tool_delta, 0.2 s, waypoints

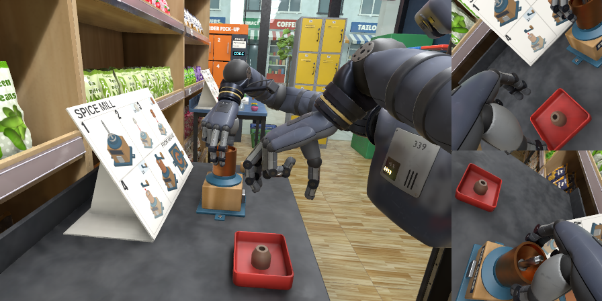R 7 226 656, 0 100 0, -36 0 -93, 54, tips 13 13 124, 24 82 125, 6 82 125, -10 40 66, -21 39 59. L 103 195 423, 0 100 0, 96 0 -29, 71, tips 15 -3 125, 23 -89 125, 6 -90 126, -10 -40 66, -21 -39 60. Base. Camera 1198, 1 31 95, 100 -4 0

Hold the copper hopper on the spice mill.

R501500501500500500485t503514499i500493500m500494499r500500499l500500499 L500500500500500500499t500500500i500500500m500500500r500500500l501500500
